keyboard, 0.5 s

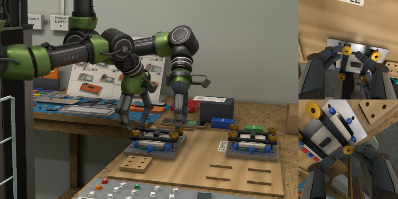R -31 330 1300, 0 100 0, -72 1 -69, 33, tips 0 -26 146, 12 25 147, -12 24 146. L 96 331 1351, 0 100 0, -14 0 -99, 33, tips 0 26 145, 12 -25 147, -12 -25 147. Base. Camera 411, 1 20 98, 100 -3 0

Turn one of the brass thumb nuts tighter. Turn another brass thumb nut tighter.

R> f14 w1 x1 L> f12 w1
